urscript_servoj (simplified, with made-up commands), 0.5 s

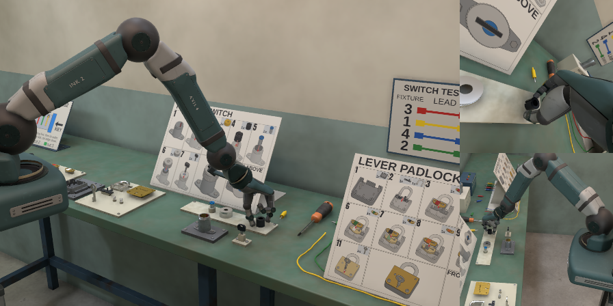R joints 23 52 100 -11 -9, 617 -228 26, -2 -9 -100, 96 -28 1, 19, tips 15 23 125, 15 71 125, 7 44 74. Torso joints 721. Camera -310 -1100 650, 65 69 -32, 73 -68 -1
servoj([0.4045, 0.9144, 1.7537, -0.1858, -0.1499])
rq_move(204)
set_thumb([0.015, 0.023, 0.125])
set_index([0.015, 0.071, 0.125])
set_middle([0.007, 0.044, 0.074])
set_torso([0.721])

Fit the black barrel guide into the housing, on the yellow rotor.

servoj([0.3585, 0.9269, 1.8672, -0.4911, -0.8163])
set_index([0.015, 0.070, 0.125])
set_middle([0.006, 0.043, 0.074])
